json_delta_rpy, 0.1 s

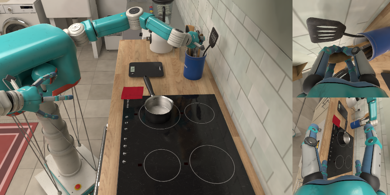R 442 -78 321, -18 85 -49, 91 33 25, 126, tips 0 -73 123, 72 0 123, 0 72 123, -72 0 123. L 519 709 261, 8 92 -38, 59 -35 -73, 4, tips 0 8 123, 9 0 122, 0 -9 122, -10 0 123. Camera 1067 -278 801, -53 55 -65, 73 69 -1

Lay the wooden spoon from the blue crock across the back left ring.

{"left": {"position": {"x": 0.3, "y": -0.3, "z": 3.3}, "grip": 0.00}}
